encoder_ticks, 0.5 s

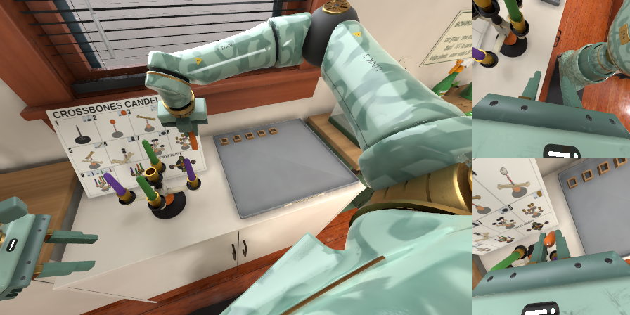R joints 117 33 -109 103 -129 96 -110, 557 -180 221, 33 -18 -93, -48 -88 0, 17. L joints 60 50 -50 119 126 -99 165, 403 134 174, -14 -55 -82, -97 25 0, 40. Torso joints 278. Base. Head -37 48. Camera 155 -47 551, 54 -40 -74, -60 -80 0
3381,2428,809,3224,576,3146,794,17,2727,2622,1474,3407,3486,919,3929,40,278,0,0,2048,1632,2591

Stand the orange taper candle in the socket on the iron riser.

3405,2222,855,3125,624,3213,851,12,2727,2622,1474,3407,3486,920,3929,40,278,0,0,2048,1632,2592
